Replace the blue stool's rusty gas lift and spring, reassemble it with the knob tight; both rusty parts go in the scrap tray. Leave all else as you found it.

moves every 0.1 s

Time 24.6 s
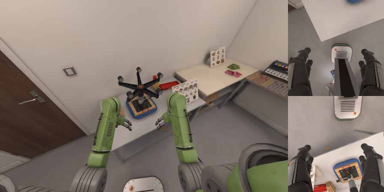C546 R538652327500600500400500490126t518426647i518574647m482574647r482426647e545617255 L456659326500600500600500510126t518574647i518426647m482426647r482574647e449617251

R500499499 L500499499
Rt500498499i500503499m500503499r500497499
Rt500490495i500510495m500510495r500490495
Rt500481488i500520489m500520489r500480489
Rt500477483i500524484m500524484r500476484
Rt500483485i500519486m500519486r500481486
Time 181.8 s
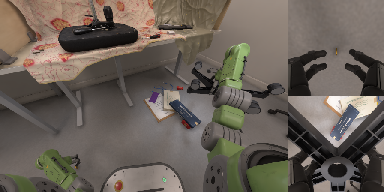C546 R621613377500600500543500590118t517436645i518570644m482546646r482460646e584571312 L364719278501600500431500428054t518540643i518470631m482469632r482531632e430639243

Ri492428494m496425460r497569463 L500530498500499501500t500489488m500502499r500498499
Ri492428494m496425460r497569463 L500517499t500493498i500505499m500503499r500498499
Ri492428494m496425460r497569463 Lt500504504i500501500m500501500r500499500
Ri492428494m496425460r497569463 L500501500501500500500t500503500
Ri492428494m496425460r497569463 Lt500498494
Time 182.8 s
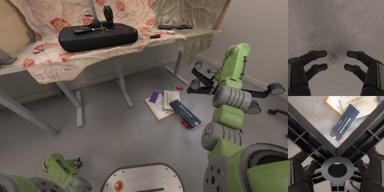C546 R621613377500600500543500590118t517436645i518570644m482546646r482460646e584571312 L363733276500600500431500427043t518531631i518471630m482471630r482529630e427641244

Ri492428494m496425460r497569463 L496519496
Ri492428494m496425460r497569463 L497515497
Ri492428494m496425460r497569463 L498511498
Ri492428494m496425460r497569463 L498508498
Ri492428494m496425460r497569463 L498505497
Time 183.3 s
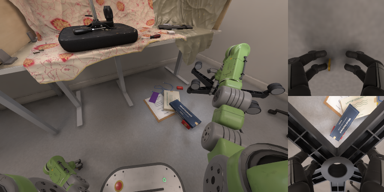C546 R621613377500600500543500590118t517436645i518570644m482546646r482460646e584571312 L361740275500600500431500427042t518529631i518471630m482471631r482529630e423641245

Ri492428494m496425460r497569463 L496501497
Ri492428494m496425460r497569463 L497500496
Ri492428494m496425460r497569463 L497500496
Ri492428494m496425460r497569463 L498500497
Ri492428494m496425460r497569463
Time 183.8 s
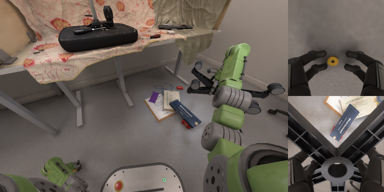C546 R621613377500600500543500590118t517436645i518570644m482546646r482460646e584571312 L360740273500600500431500427042t518529631i518471630m482471631r482529630e422641245

Ri492428494m496425460r497569463
Ri492428494m496425460r497569463
Ri492428494m496425460r497569463
Ri492428494m496425460r497569463
Ri492428494m496425460r497569463
Ri492428494m496425460r497569463 L501501502
Ri492428494m496425460r497569463
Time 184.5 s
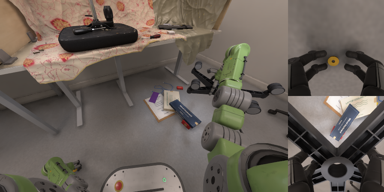C546 R621613377500600500543500590118t517436645i518570644m482546646r482460646e584571312 L360740273500600500431500427042t518529631i518471630m482471631r482529630e422641245

Ri492428494m496425460r497569463
Ri492428494m496425460r497569463
Ri492428494m496425460r497569463
Ri492428494m496425460r497569463 L501501500
Ri492428494m496425460r497569463 L504503501
Ri492428494m496425460r497569463 L506506502
Ri492428494m496425460r497569463 L504507502e502504501
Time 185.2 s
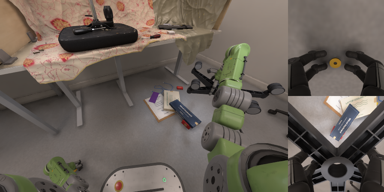C546 R621613377500600500543500590118t517436645i518570644m482546646r482460646e584571312 L361741274500600500431500427042t518529631i518471630m482471631r482529630e422641245

Ri492428494m496425460r497569463 L502507501
Ri492428494m496425460r497569463 L501506500
Ri492428494m496425460r497569463 L500505500
Ri492428494m496425460r497569463
Ri492428494m496425460r497569463 L500504500
Ri492428494m496425460r497569463 Li500500501r500500501
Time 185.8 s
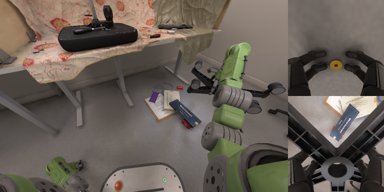C546 R621612377500600500543500590118t517436645i518570644m482546646r482460646e584571312 L361742274500600500431500428042t518529630i518471630m482471630r482529630e422642246

Ri492428494m496425460r497569463 Lm500500501
Ri492428494m496425460r497569463 Lt500496501i500503501m500503501r500497501
Ri492428494m496425460r497569463 Lt500495501i500505501m500505501r500496501
Ri492428494m496425460r497569463 Lt500495500r500495500
Ri492428494m496425460r497569463 Li500505500m500505500r500495500
Ri492428494m496425460r497569463 Li500505500m500505500r500495500
Ri492428494m496425460r497569463 Lt500498500i500505500m500505500r500495500
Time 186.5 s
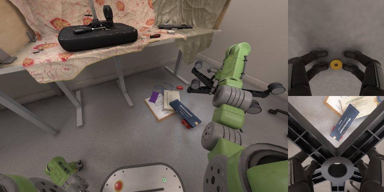C546 R621612377500600500543500590118t517436645i518570644m482546646r482460646e584571312 L361742275500600500431500428034t518525631i518474630m482474630r482524630e422641246

Ri492428494m496425460r497569463 Lt500498500i500505500m500505500r500495500
Ri492428494m496425460r497569463 Lt500497500i500505500m500505500r500495500
Ri492428494m496425460r497569463 Lt500497500i500505500m500505500r500495500
Ri492428494m496425460r497569463 Lt500496500i500505500m500500501r500501500
Ri492428494m496425460r497569463 Li500505500r500501500
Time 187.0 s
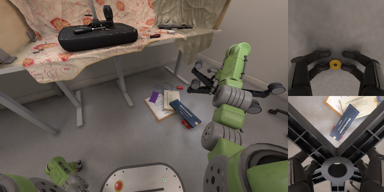C546 R621612377500600500543500590118t517436645i518570644m482546646r482460646e584571312 L361742274500600500431500428024t518521630i518481630m482477630r482520630e422641246

Ri492428494m496425460r497569463 Lt500496500i500505500
Ri492428494m496425460r497569463 Li500505500
Ri492428494m496425460r497569463 Lt500496500i500505500
Ri492428494m496425460r497569463 Li500505500
Ri492428494m496425460r497569463 Lt500497500i500505500
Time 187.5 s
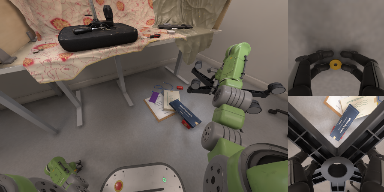C546 R621612377500600500543500590118t517436645i518570644m482546646r482460646e584571312 L361742274500600500431500428014t518517630i518487630m482477630r482521630e422641246

Ri492428494m496425460r497569463 Lt500497500i500505500
Ri492428494m496425460r497569463 Li500505500
Ri492428494m496425460r497569463 Lt500497500i500505500
Ri492428494m496425460r497569463
Ri492428494m496425460r497569463 Lt500497500
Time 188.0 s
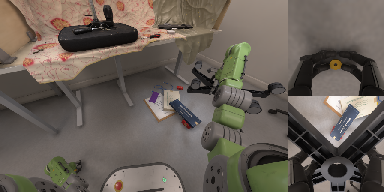C546 R621612377500600500543500590118t517436645i518570644m482546646r482460646e584571312 L361742274500600500431500428002t518513630i518494630m482478630r482521630e422641246

Ri492428494m496425460r497569463
Ri492428494m496425460r497569463 Lt500497500
Ri492428494m496425460r497569463
Ri492428494m496425460r497569463 Lt500497500
Ri492428494m496425460r497569463
Ri492428494m496425460r497569463 Lt500497500
Ri492428494m496425460r497569463
Ri492428494m496425460r497569463
Ri492428494m496425460r497569463 Lt500497500
Ri492428494m496425460r497569463
Ri492428494m496425460r497569463
Ri492428494m496425460r497569463
Ri492428494m496425460r497569463 Lt500501499i500502499m500502499r500498499
Ri492428494m496425460r497569463 Lt500499498i500505497m500505498r500495498
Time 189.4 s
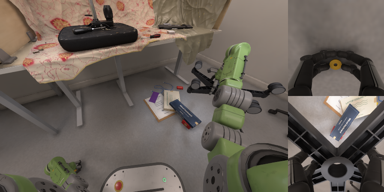C546 R621612377500600500543500590118t517436645i518570644m482546646r482460646e584571312 L361742274500600500431500428000t518508630i518495630m482478630r482521630e421641246

Ri492428494m496425460r497569463 Lm500506498
Ri492428494m496425460r497569463
Ri492428494m496425460r497569463 L502500499
Ri492428494m496425460r497569463 L502497499
Ri492428494m496425460r497569463 L501493500
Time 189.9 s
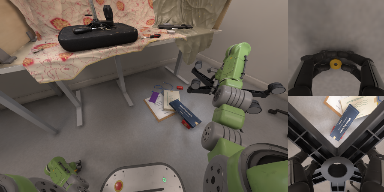C546 R621612377500600500543500590118t517436645i518570644m482546646r482460646e584571312 L362741274500600500431500427000t518508630i518496629m482479630r482520630e422642245

Ri492428494m496425460r497569463 L499491500
Ri492428494m496425460r497569463 L500491500
Ri492428494m496425460r497569463 L500491500
Ri492428494m496425460r497569463 L500489500
Ri492428494m496425460r497569463 L500488500
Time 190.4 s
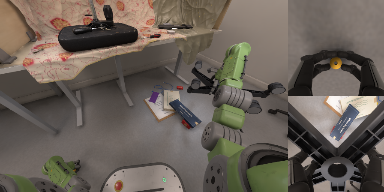C546 R621612377500600500543500590118t517436645i518570644m482546646r482460646e584571312 L362736274500600500431500427000t518508630i518496629m482479630r482520630e425641244

Ri492428494m496425460r497569463 L500485500t500499500i500502500m500501500r500498500
Ri492428494m496425460r497569463 L500485500
Ri492428494m496425460r497569463 L500490500i500502499r500498499
Ri492428494m496425460r497569463 Lm500502499r500498499
Ri492428494m496425460r497569463
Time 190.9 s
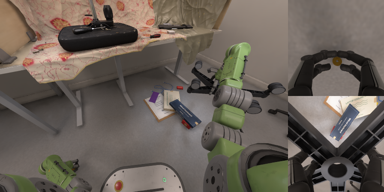C546 R621612377500600500543500590118t517436645i518570644m482546646r482460646e584571312 L362731274500600500431500427000t518509630i518496630m482480630r482518629e427641243

Ri492428494m496425460r497569463 Lr500499500
Ri492428494m496425460r497569463 Lt500497500i500500501m500504501r500496501
Ri492428494m496425460r497569463
Ri492428494m496425460r497569463 Lt500497500m500504501r500496501
Ri492428494m496425460r497569463 Lt500496499m500504500r500495500
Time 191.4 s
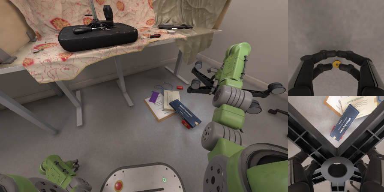C546 R621612377500600500543500590118t517436645i518570644m482546646r482460646e584571312 L362731274500600500431500427000t518507631i518494632m482485630r482514631e427641243

Ri492428494m496425460r497569463 Lt500497499m500505500r500495500
Ri492428494m496425460r497569463 Lt500504499i500495499r500498500
Ri492428494m496425460r497569463 Lt500510499i500490499m500497500r500505500
Ri492428494m496425460r497569463 Lt500515500i500485499m500490500r500512500
Ri492428494m496425460r497569463 Lt500517501i500482500m500484500r500516500
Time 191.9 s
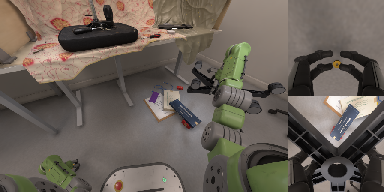C546 R621612377500600500543500590118t517436645i518570644m482546646r482460646e584571312 L362731274500600500431500427020t518519631i518483631m482482630r482518630e427641243

Ri492428494m496425460r497569463 Lt500513500i500486500m500487500r500513500
Ri492428494m496425460r497569463
Ri492428494m496425460r497569463 L499501500
Ri492428494m496425460r497569463 L496503503
Ri492428494m496425460r497569463 L491506506
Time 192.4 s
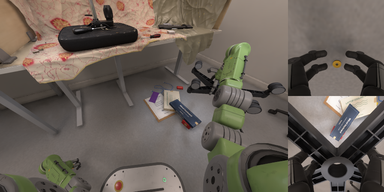C546 R621612377500600500543500590118t517436645i518570644m482546646r482460646e584571312 L361732275500600500431500427042t518529631i518472631m482472630r482528631e426641244

Ri492428494m496425460r497569463 L487508509
Ri492428494m496425460r497569463 L485509510
Ri492428494m496425460r497569463 L488508508
Ri492428494m496425460r497569463 L493508505
Ri492428494m496425460r497569463 L497509502
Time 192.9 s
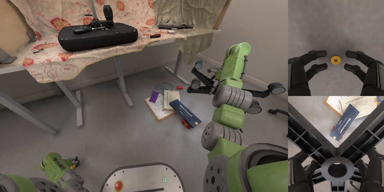C546 R621612377500600500543500590118t517436645i518570644m482546646r482460646e584571312 L355737279500600500431500427042t518529631i518471631m482471630r482529631e417639248

Ri492428494m496425460r497569463 L499510501
Ri492428494m496425460r497569463 L500507500
Ri492428494m496425460r497569463 L500503500
Ri492428494m496425460r497569463
Ri492428494m496425460r497569463
Ri492428494m496425460r497569463 L500501500500500500500
Ri492428494m496425460r497569463 L500504500
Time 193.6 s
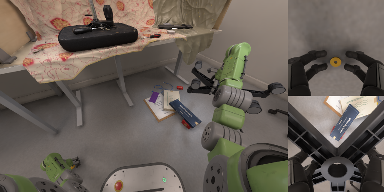C546 R621612377500600500543500590118t517436645i518570644m482546646r482460646e584571312 L355739279500600500431500427042t518529631i518471631m482471630r482529631e415639249

Ri492428494m496425460r497569463 L501507499
Ri492428494m496425460r497569463 L501508499
Ri492428494m496425460r497569463 L501508500
Ri492428494m496425460r497569463 L500505501
Ri492428494m496425460r497569463 L500502500
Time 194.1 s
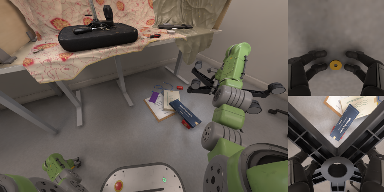C546 R621612377500600500543500590118t517436645i518570644m482546646r482460646e584571312 L355742279500600500431500427042t518529631i518471630m482472630r482529630e413638250

Ri492428494m496425460r497569463
Ri492428494m496425460r497569463 Lm500499501
Ri492428494m496425460r497569463 Lt500496501i500501501m500501501r500499501
Ri492428494m496425460r497569463 Lt500493500i500505500m500505500r500496500
Ri492428494m496425460r497569463 Lt500495500r500495500
Ri492428494m496425460r497569463 Lt500497500i500505500m500505500r500495500
Ri492428494m496425460r497569463 Li500505500m500505500r500495500
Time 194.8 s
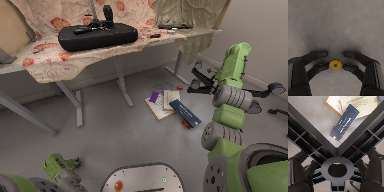C546 R621612377500600500543500590118t517436645i518570644m482546646r482460646e584571312 L355742279500600500431500428033t518524631i518475630m482475630r482525630e413638250

Ri492428494m496425460r497569463 Li500505500m500505500r500495500
Ri492428494m496425460r497569463 Lt500498500i500505500m500505500r500495500
Ri492428494m496425460r497569463 Lt500497500i500505500m500500501r500500501
Ri492428494m496425460r497569463 Lt500496500i500505500m500499500r500501500
Ri492428494m496425460r497569463 Lt500496500i500505500
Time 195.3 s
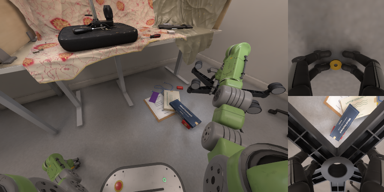C546 R621612377500600500543500590118t517436645i518570644m482546646r482460646e584571312 L355742279500600500431500428022t518521631i518482630m482478631r482522631e413638250

Ri492428494m496425460r497569463 Lt500496500i500505500
Ri492428494m496425460r497569463 Li500505500
Ri492428494m496425460r497569463 Lt500497500i500505500
Ri492428494m496425460r497569463 Lt500497500i500505500
Ri492428494m496425460r497569463 Lt500497500i500505500
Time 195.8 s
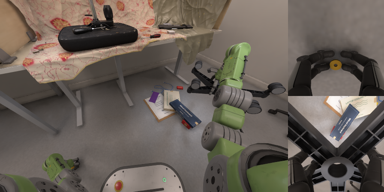C546 R621612377500600500543500590118t517436645i518570644m482546646r482460646e584571312 L355742279500600500431500428011t518517631i518490630m482478630r482522630e413638250

Ri492428494m496425460r497569463 Lt500497500i500505500
Ri492428494m496425460r497569463 Lt500497500i500505500
Ri492428494m496425460r497569463 Lt500497500
Ri492428494m496425460r497569463 Lt500497500
Ri492428494m496425460r497569463 Lt500497500
Ri492428494m496425460r497569463 Lt500497500
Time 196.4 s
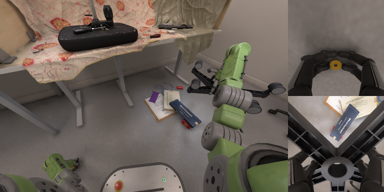C546 R621612377500600500543500590118t517436645i518570644m482546646r482460646e584571312 L355742279500600500431500428000t518512631i518496630m482478630r482522630e413638250

Ri492428494m496425460r497569463 Lt500497500
Ri492428494m496425460r497569463 Lt500497500
Ri492428494m496425460r497569463 Lt500497500
Ri492428494m496425460r497569463 Lt500497500
Ri492428494m496425460r497569463 Lt500497500
Ri492428494m496425460r497569463 Lt500497500
Ri492428494m496425460r497569463
Ri492428494m496425460r497569463 Lt500497500
Ri492428494m496425460r497569463
Ri492428494m496425460r497569463 Lt500501499i500502499m500501500r500499500
Ri492428494m496425460r497569463 Lt500499497i500505497m500505498r500495498
Ri492428494m496425460r497569463 Lt500498498i500506497m500506498r500494498
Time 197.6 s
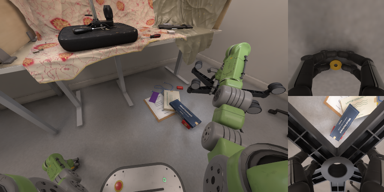C546 R621612377500600500543500590118t517436645i518570644m482546646r482460646e584571312 L355742279500600500431500428000t518509630i518496630m482478630r482522630e413638250

Ri492428494m496425460r497569463
Ri492428494m496425460r497569463
Ri492428494m496425460r497569463
Ri492428494m496425460r497569463
Ri492428494m496425460r497569463
Ri492428494m496425460r497569463 L501500500
Ri492428494m496425460r497569463 L501499500
Ri492428494m496425460r497569463 L501497500
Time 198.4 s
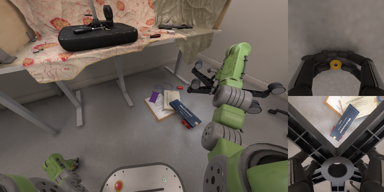C546 R621612377500600500543500590118t517436645i518570644m482546646r482460646e584571312 L355742279500600500431500427000t518509630i518497630m482479630r482521630e414638250

Ri492428494m496425460r497569463 L500495500
Ri492428494m496425460r497569463 L500493500
Ri492428494m496425460r497569463 L500492500
Ri492428494m496425460r497569463 L500492500
Ri492428494m496425460r497569463 L500492500t500498499i500503498m500503499r500497499
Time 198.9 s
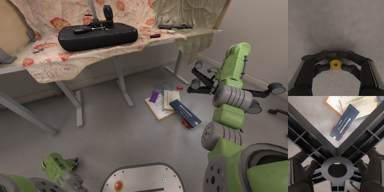C546 R621612377500600500543500590118t517436645i518570644m482546646r482460646e584571312 L355738279500600500431500427000t518509630i518497630m482479630r482521630e416639249

Ri492428494m496425460r497569463 L500495500t500499499m500502499r500498499
Ri492428494m496425460r497569463
Ri492428494m496425460r497569463 L500500500t500499499i500502499
Ri492428494m496425460r497569463
Ri492428494m496425460r497569463 Lt500499499
Ri492428494m496425460r497569463
Ri492428494m496425460r497569463
Ri492428494m496425460r497569463
Ri492428494m496425460r497569463
Ri492428494m496425460r497569463
Ri492428494m496425460r497569463
Ri492428494m496425460r497569463
Ri492428494m496425460r497569463
Ri492428494m496425460r497569463
Ri492428494m496425460r497569463
Ri492428494m496425460r497569463
Ri492428494m496425460r497569463
Ri492428494m496425460r497569463
Ri492428494m496425460r497569463
Ri492428494m496425460r497569463
Ri492428494m496425460r497569463
Ri492428494m496425460r497569463
Ri492428494m496425460r497569463
Ri492428494m496425460r497569463
Ri492428494m496425460r497569463 Lt500498499
Ri492428494m496425460r497569463
Ri492428494m496425460r497569463
Ri492428494m496425460r497569463
Ri492428494m496425460r497569463 Lt500499499
Ri492428494m496425460r497569463
Ri492428494m496425460r497569463
Ri492428494m496425460r497569463
Ri492428494m496425460r497569463 Lt500498499
Ri492428494m496425460r497569463
Ri492428494m496425460r497569463
Ri492428494m496425460r497569463
Ri492428494m496425460r497569463
Ri492428494m496425460r497569463
Ri492428494m496425460r497569463
Ri492428494m496425460r497569463
Ri492428494m496425460r497569463
Ri492428494m496425460r497569463
Ri492428494m496425460r497569463
Ri492428494m496425460r497569463
Ri492428494m496425460r497569463
Ri492428494m496425460r497569463
Ri492428494m496425460r497569463
Ri492428494m496425460r497569463
Ri492428494m496425460r497569463
Ri492428494m496425460r497569463
Ri492428494m496425460r497569463 Lt500499499
Ri492428494m496425460r497569463
Ri492428494m496425460r497569463
Ri492428494m496425460r497569463
Ri492428494m496425460r497569463
Ri492428494m496425460r497569463
Ri492428494m496425460r497569463
Ri492428494m496425460r497569463
Ri492428494m496425460r497569463
Ri492428494m496425460r497569463 Lt500498499
Ri492428494m496425460r497569463
Ri492428494m496425460r497569463
Ri492428494m496425460r497569463
Ri492428494m496425460r497569463
Ri492428494m496425460r497569463
Ri492428494m496425460r497569463
Ri492428494m496425460r497569463 L500496500
Ri492428494m496425460r497569463 L501488501500499500500
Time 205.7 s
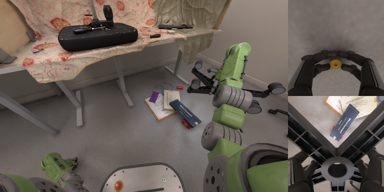C546 R621612377500600500543500590118t517436645i518570644m482546646r482460646e584571312 L355736279500600500431500427000t518510630i518497630m482479630r482521630e417639249

Ri492428494m496425460r497569463 L502477502
Ri492428494m496425460r497569463 L503465503500498500500
Ri492428494m496425460r497569463 L503456504500497500500
Ri492428494m496425460r497569463 L503452505500497499500
Ri492428494m496425460r497569463 L504452504500497499500
